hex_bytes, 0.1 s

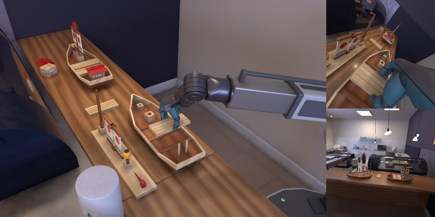R 25 649 795, 1 100 -1, -53 1 85, 51, tips 16 13 122, 24 79 123, 6 79 123, -8 29 64, -17 31 56. Base. Camera 787, 0 60 80, 100 0 0

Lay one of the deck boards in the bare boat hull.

7FB8038988008008009D6800800800800800800800800800800800800800800800800800800
